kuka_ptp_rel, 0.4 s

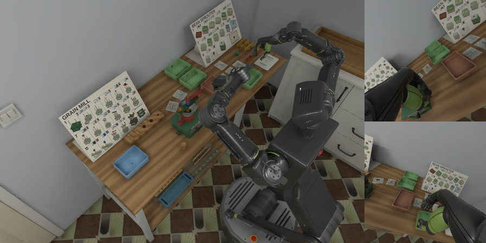R joints 123 73 -83 110 -87 88 -125, 435 -309 319, 4 26 -97, 99 -17 -1, 26, tips 15 26 124, 24 67 125, 6 67 125, -10 40 66, -22 39 60. L joints 120 7 -102 94 81 -79 89, 484 -64 209, 1 0 -100, -100 -1 -1, 4, tips 15 -34 124, 15 -62 125, 7 -45 63, -10 -43 56, -22 -42 51. Torso joints 341. Base. Camera -39 780 1287, 41 -42 -81, -73 -68 -1

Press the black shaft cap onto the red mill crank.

R: PTP_REL {A1 0.03, A2 -0.19, A3 0.00, A4 -0.11, A5 -0.01, A6 0.07, A7 0.06}
L: PTP_REL {A1 3.16, A2 5.11, A3 3.30, A4 -3.13, A5 3.88, A6 -2.81, A7 -9.14}
L: GRIP(0.0)
